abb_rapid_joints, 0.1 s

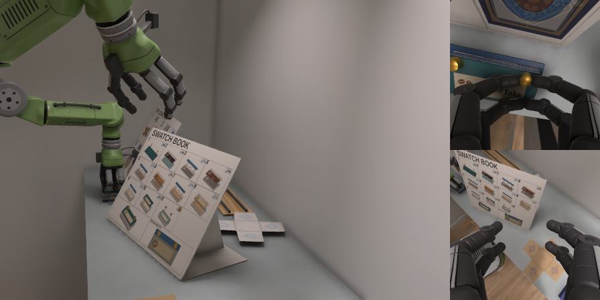R joints 19 -13 96 39 90 -137 82, 553 -200 400, 33 52 -79, 84 -54 0, 63, tips 18 -40 147, 18 40 147, -18 40 147, -18 -40 147. L joints 32 -25 59 51 32 -102 113, 383 385 30, 1 1 -100, 40 -92 0, 11, tips 19 14 130, 18 -13 130, -18 -6 130, -18 6 130. Torso joints 831. Base. Camera 604 -985 496, 10 97 -22, 99 -9 6
T_ROB_R: MoveAbsJ [18.7,-13.3,96.2,39.1,90.1,-136.9,82.2], vmax, fine, tool0;
T_ROB_R: g_MoveTo 63.3;
T_ROB_R: Set_thumb [18.4,-39.7,146.5];
T_ROB_R: Set_index [18.4,39.6,146.8];
T_ROB_R: Set_middle [-18.4,39.7,146.6];
T_ROB_R: Set_ring [-18.4,-39.9,146.7];
T_ROB_L: MoveAbsJ [31.8,-25.2,58.9,51.1,31.5,-101.7,113.4], vmax, fine, tool0;
T_ROB_L: g_MoveTo 10.9;
T_ROB_L: Set_thumb [18.6,13.9,129.8];
T_ROB_L: Set_index [18.4,-13.0,130.3];
T_ROB_L: Set_middle [-18.4,-6.4,129.7];
T_ROB_L: Set_ring [-18.4,5.7,129.7];
Set_torso [830.9];
Set_base [0.0,0.0,0.0];

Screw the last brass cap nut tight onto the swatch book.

T_ROB_R: MoveAbsJ [18.7,-13.3,96.4,38.7,90.0,-136.7,82.1], vmax, fine, tool0;
T_ROB_R: g_MoveTo 64.1;
T_ROB_R: Set_thumb [18.4,-39.9,146.5];
T_ROB_R: Set_index [18.4,40.4,146.7];
T_ROB_R: Set_middle [-18.4,39.3,146.2];
T_ROB_R: Set_ring [-18.4,-39.3,146.9];
T_ROB_L: MoveAbsJ [33.1,-23.2,55.4,53.9,32.4,-103.4,89.8], vmax, fine, tool0;
T_ROB_L: g_MoveTo 0.0;
T_ROB_L: Set_thumb [18.6,9.2,127.9];
T_ROB_L: Set_index [18.4,-5.0,127.3];
T_ROB_L: Set_middle [-18.4,-0.5,127.0];
T_ROB_L: Set_ring [-18.4,-0.2,127.0];
Set_base [-0.1,0.0,0.0];
